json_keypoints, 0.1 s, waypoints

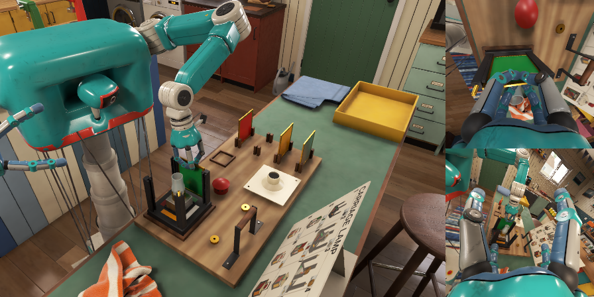R 416 -215 1273, -4 100 -7, 96 2 -26, 126, tips 0 -73 123, 72 0 123, 0 72 123, -72 0 123. L 434 118 1035, 19 4 -98, 50 85 13, 3, tips 0 7 122, 7 0 123, 0 -9 122, -9 0 122. Camera 1014 -299 1628, -59 54 -60, 67 74 2
{"right": {"points": [421.3, -334.5, 1281.4, 346.0, -216.4, 1292.1, 487.0, -213.4, 1253.9], "thumb": [0.0, -72.6, 123.2], "index": [72.4, 0.0, 123.3], "middle": [0.0, 72.4, 123.3], "ring": [-72.4, 0.0, 123.3]}, "left": {"points": [412.0, 112.9, 1153.0, 440.1, 127.9, 1036.7, 428.5, 108.2, 1033.7], "thumb": [0.0, 7.1, 122.4], "index": [7.1, 0.0, 123.0], "middle": [0.0, -9.3, 122.5], "ring": [-9.4, 0.0, 122.2]}}

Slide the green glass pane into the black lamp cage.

{"right": {"points": [421.6, -335.2, 1281.5, 346.2, -217.1, 1292.3, 487.2, -214.0, 1254.0]}, "left": {"points": [411.3, 113.1, 1143.6, 438.9, 126.8, 1027.2, 428.8, 109.7, 1024.5], "thumb": [1.0, -7.8, 112.4], "index": [-15.9, 2.0, 107.0], "middle": [2.0, 12.7, 107.5], "ring": [10.6, 2.0, 109.2]}}
